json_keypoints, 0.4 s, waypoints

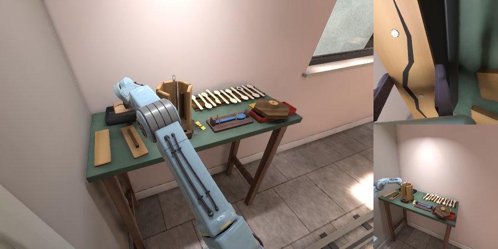R 814 136 1111, 54 -12 -83, -84 -2 -54, 62. Base. Head -21 38. Camera 21 154 1593, 74 -28 -61, -35 -94 0
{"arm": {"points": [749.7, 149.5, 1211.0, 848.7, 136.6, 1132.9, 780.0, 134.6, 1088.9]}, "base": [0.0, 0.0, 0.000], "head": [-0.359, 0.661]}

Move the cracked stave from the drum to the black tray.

{"arm": {"points": [761.4, 148.6, 1198.9, 856.6, 135.6, 1118.4, 795.8, 133.9, 1079.3]}, "base": [0.0, -0.5, 0.000], "head": [-0.357, 0.661]}
